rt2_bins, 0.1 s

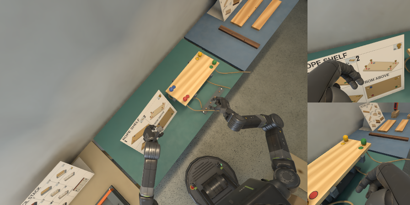R 532 -242 1116, 59 33 -74, 50 -87 0, 17, tips 15 24 125, 15 69 126, 7 44 74, -10 41 66, -22 39 60. L 579 140 1197, -4 -50 -86, -92 -33 23, 45, tips 15 -17 124, 24 -76 125, 7 -77 125, -10 -40 66, -21 -39 59. Base. Camera 399 141 2162, 33 -8 -94, -57 -81 -13

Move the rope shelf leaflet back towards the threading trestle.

0 129 128 128 128 128 128 210 128 128 128 128 128 128 128 128 128 128 128 128 128 128 128 129 128 128 128 128 128 137 128 128 128 128 128 128 128 128 128 128 128 128 128 128 128 121 126 128
